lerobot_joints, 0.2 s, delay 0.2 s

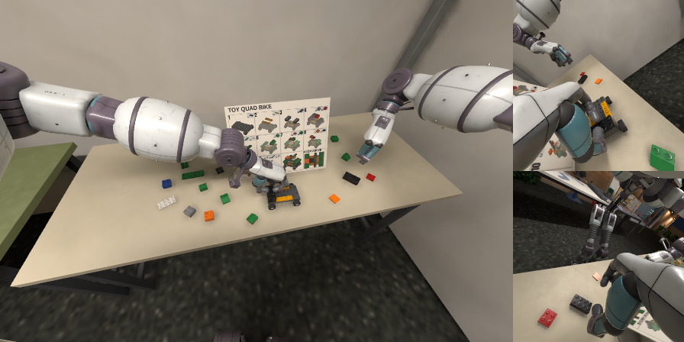R joints 118 48 -103 72 124 -98 -125, 724 -356 127, 0 -1 -100, -85 53 -1, 26, tips 24 26 133, 25 90 135, 9 54 93. L joints 120 42 -117 119 72 -27 8, 574 -8 61, 2 -5 -100, -25 97 -6, 4, tips 24 -39 134, 27 -72 136, 9 -55 93. Torso joints 419. Base. Head 6 51. Camera 218 9 606, 63 7 -77, 11 -99 0
{"right_j1.pos": 118.0, "right_j2.pos": 47.6, "right_j3.pos": -103.0, "right_j4.pos": 72.0, "right_j5.pos": 123.7, "right_j6.pos": -98.3, "right_j7.pos": -124.8, "right_grip.pos": 22, "right_thumb_x.pos": 24.1, "right_thumb_y.pos": 26.2, "right_thumb_z.pos": 133.3, "right_index_x.pos": 24.9, "right_index_y.pos": 90.4, "right_index_z.pos": 134.9, "right_middle_x.pos": 8.6, "right_middle_y.pos": 54.5, "right_middle_z.pos": 92.6, "left_j1.pos": 120.5, "left_j2.pos": 42.4, "left_j3.pos": -117.0, "left_j4.pos": 119.4, "left_j5.pos": 72.1, "left_j6.pos": -26.9, "left_j7.pos": 7.7, "left_grip.pos": 3, "left_thumb_x.pos": 24.4, "left_thumb_y.pos": -38.7, "left_thumb_z.pos": 133.5, "left_index_x.pos": 27.3, "left_index_y.pos": -71.6, "left_index_z.pos": 135.7, "left_middle_x.pos": 8.7, "left_middle_y.pos": -54.6, "left_middle_z.pos": 92.7, "t1.pos": 419.2, "forward.pos": 0.0, "left.pos": 0.0, "turn_left.pos": 0.0, "pan.pos": 6.3, "tilt.pos": 50.7}

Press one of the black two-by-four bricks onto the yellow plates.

{"right_j1.pos": 117.9, "right_j2.pos": 47.5, "right_j3.pos": -103.0, "right_j4.pos": 72.0, "right_j5.pos": 123.7, "right_j6.pos": -98.3, "right_j7.pos": -124.8, "right_grip.pos": 22, "right_thumb_x.pos": 23.8, "right_thumb_y.pos": 25.8, "right_thumb_z.pos": 133.1, "right_index_x.pos": 24.9, "right_index_y.pos": 90.5, "right_index_z.pos": 134.9, "right_middle_x.pos": 8.0, "right_middle_y.pos": 54.4, "right_middle_z.pos": 92.5, "left_j1.pos": 119.9, "left_j2.pos": 42.2, "left_j3.pos": -117.0, "left_j4.pos": 119.1, "left_j5.pos": 71.7, "left_j6.pos": -26.7, "left_j7.pos": 7.7, "left_grip.pos": 0, "left_thumb_x.pos": 24.4, "left_thumb_y.pos": -46.0, "left_thumb_z.pos": 133.6, "left_index_x.pos": 27.6, "left_index_y.pos": -65.0, "left_index_z.pos": 135.7, "left_middle_x.pos": 8.7, "left_middle_y.pos": -54.7, "left_middle_z.pos": 92.8, "t1.pos": 419.2, "forward.pos": 0.0, "left.pos": 0.0, "turn_left.pos": 0.0, "pan.pos": 6.2, "tilt.pos": 50.7}
